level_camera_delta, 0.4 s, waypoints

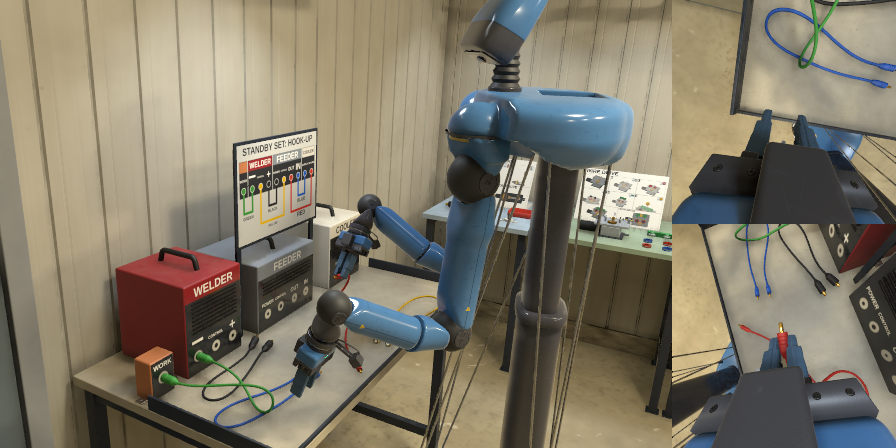R 33 645 1631, -37 82 -44, -77 0 64, 13. L -56 731 1158, -30 94 17, 49 0 87, 34. Base. Camera 1713, 1 29 96, 100 -3 0

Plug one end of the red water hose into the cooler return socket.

R527460619496548504487 L500500500 B500500500
